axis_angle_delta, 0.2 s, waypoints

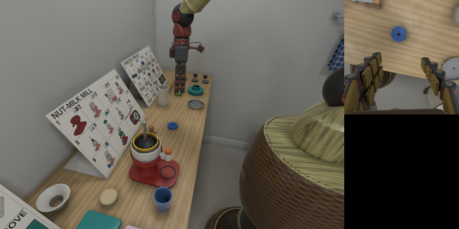R 502 -266 237, -1 1 -100, 18 -98 -2, 69. Base. Camera 412 451 574, 13 -81 -57, -98 -18 3

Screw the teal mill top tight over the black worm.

position: -1.1 -5.3 -1.7; rotation: -0.59 0.32 0.74 0.7; gripper: 7.6
